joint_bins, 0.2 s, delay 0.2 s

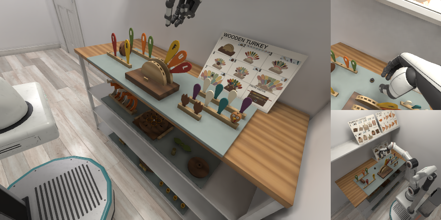R joints 12 17 81 16 62 -45, 726 2 1171, -2 28 -96, 99 16 2, 24, tips 21 44 177, 34 89 178, 9 89 178, -14 57 94, -31 56 85. Torso joints 514. Base. Camera 219 -557 1297, 54 54 -65, 77 -62 12

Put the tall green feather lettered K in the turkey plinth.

108 133 123 108 115 155 45 128 128 128 128 128 128 128 128 128 128 128 128 128 128 128 128 128 128 128
